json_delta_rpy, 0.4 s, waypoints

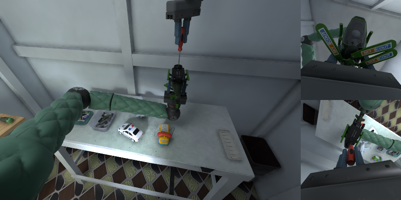R 664 -19 570, 2 -7 -100, -63 77 -7, 22. L 651 -29 398, 0 1 100, -1 100 -1, 57. Base. Head 9 39. Camera 149 14 689, 76 13 -64, 16 -99 0

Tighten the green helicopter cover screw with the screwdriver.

{"right": {"position": {"x": 1.6, "y": -1.3, "z": -0.4}, "rotation": {"roll": 0.2, "pitch": 3.8, "yaw": 49.3}, "grip": 0.00}, "left": {"position": {"x": 0.2, "y": -0.1, "z": 0.4}, "grip": 0.43}}
